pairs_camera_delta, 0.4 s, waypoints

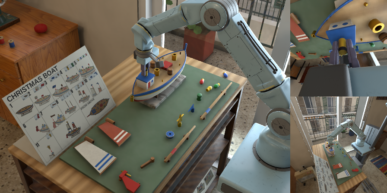R -4 -101 1461, 0 78 63, 59 -51 63, 16. Base. Camera 1054, 0 -76 -65

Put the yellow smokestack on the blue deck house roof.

position x=+0 y=+5 z=+5 rotation rx=+0.1 ry=+0.6 rz=-0.4 grip=-9 | base forward=+0 left=+1 turn_left=+0.0
